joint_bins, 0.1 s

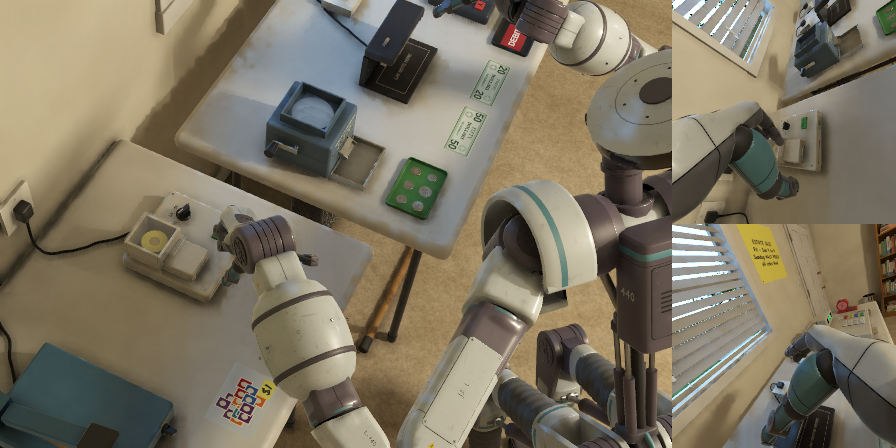R joints 102 28 -53 125 19 -91 118, 764 55 346, 54 65 -53, 82 -56 14, 119, tips 21 -14 152, 30 130 154, 6 130 155. L joints -44 45 96 130 88 -63 -21, 333 674 194, 6 30 -95, -98 17 -1, 40, tips 21 -16 153, 22 -100 155, 8 -54 93. Torso joints 286. Camera -567 940 1677, 51 -27 -82, -35 -93 9

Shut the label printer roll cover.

done
